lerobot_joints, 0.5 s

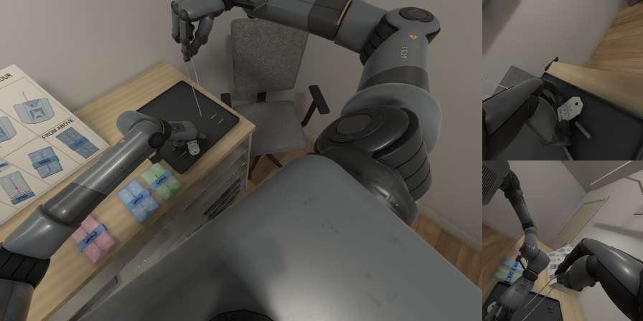R joints 45 82 -43 92 -25 68 98, 518 -189 1161, 4 51 -86, 5 86 51, 0, tips 15 41 123, 24 48 124, 6 45 63, -14 43 56. L joints 49 30 -64 101 68 -53 -34, 490 -105 868, 16 -7 -98, 17 98 -4, 18, tips 17 -22 107, 26 -70 109, 6 -44 65, -13 -41 58. Torso joints 684. Base. Camera 101 -39 1419, 36 -27 -89, -61 -79 0
{"right_j1.pos": 44.7, "right_j2.pos": 82.1, "right_j3.pos": -43.4, "right_j4.pos": 92.3, "right_j5.pos": -25.0, "right_j6.pos": 68.1, "right_j7.pos": 97.6, "right_grip.pos": 0, "right_thumb_x.pos": 14.7, "right_thumb_y.pos": 41.5, "right_thumb_z.pos": 123.0, "right_index_x.pos": 23.6, "right_index_y.pos": 48.1, "right_index_z.pos": 124.0, "right_middle_x.pos": 5.6, "right_middle_y.pos": 44.8, "right_middle_z.pos": 63.4, "right_ring_x.pos": -13.5, "right_ring_y.pos": 42.5, "right_ring_z.pos": 56.3, "left_j1.pos": 48.7, "left_j2.pos": 29.9, "left_j3.pos": -63.8, "left_j4.pos": 101.0, "left_j5.pos": 68.0, "left_j6.pos": -53.4, "left_j7.pos": -33.6, "left_grip.pos": 19, "left_thumb_x.pos": 17.3, "left_thumb_y.pos": -22.3, "left_thumb_z.pos": 107.4, "left_index_x.pos": 26.1, "left_index_y.pos": -70.0, "left_index_z.pos": 109.0, "left_middle_x.pos": 5.6, "left_middle_y.pos": -43.9, "left_middle_z.pos": 65.4, "left_ring_x.pos": -13.4, "left_ring_y.pos": -41.1, "left_ring_z.pos": 57.9, "t1.pos": 684.2, "forward.pos": 0.0, "left.pos": 0.0, "turn_left.pos": 0.0}

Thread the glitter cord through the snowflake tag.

{"right_j1.pos": 44.6, "right_j2.pos": 82.1, "right_j3.pos": -43.4, "right_j4.pos": 92.3, "right_j5.pos": -25.0, "right_j6.pos": 68.1, "right_j7.pos": 97.5, "right_grip.pos": 0, "right_thumb_x.pos": 18.0, "right_thumb_y.pos": 52.4, "right_thumb_z.pos": 119.2, "right_index_x.pos": 22.9, "right_index_y.pos": 37.7, "right_index_z.pos": 119.3, "right_middle_x.pos": 5.6, "right_middle_y.pos": 44.8, "right_middle_z.pos": 63.3, "right_ring_x.pos": -13.4, "right_ring_y.pos": 42.1, "right_ring_z.pos": 56.3, "left_j1.pos": 48.6, "left_j2.pos": 28.6, "left_j3.pos": -62.2, "left_j4.pos": 102.2, "left_j5.pos": 52.2, "left_j6.pos": -55.5, "left_j7.pos": -10.3, "left_grip.pos": 4, "left_thumb_x.pos": 18.2, "left_thumb_y.pos": -25.9, "left_thumb_z.pos": 106.1, "left_index_x.pos": 26.0, "left_index_y.pos": -65.7, "left_index_z.pos": 107.0, "left_middle_x.pos": 5.6, "left_middle_y.pos": -44.9, "left_middle_z.pos": 63.4, "left_ring_x.pos": -13.3, "left_ring_y.pos": -41.4, "left_ring_z.pos": 57.5, "t1.pos": 684.4, "forward.pos": 0.0, "left.pos": 0.0, "turn_left.pos": 0.0}
